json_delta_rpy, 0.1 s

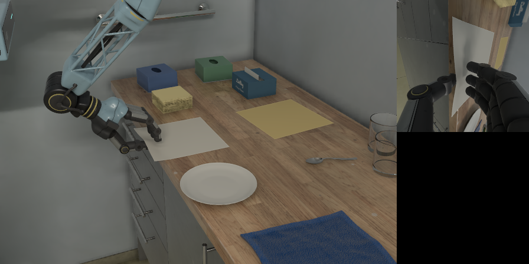R 487 -2 22, 78 6 -63, 63 7 78, 15, tips 0 -22 175, 30 16 178, 0 16 178, -30 18 178. Camera 293 -1194 638, 25 86 -45, 96 -29 -2

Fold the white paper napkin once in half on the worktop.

{"arm": {"grip": 0.05, "thumb": {"thumb_x": 0.0, "thumb_y": 1.1, "thumb_z": 0.5}, "index": {"index_x": 0.0, "index_y": -1.4, "index_z": 0.0}, "middle": {"middle_x": 0.0, "middle_y": -1.4, "middle_z": 0.0}, "ring": {"ring_x": 0.0, "ring_y": -1.6, "ring_z": 0.0}}}
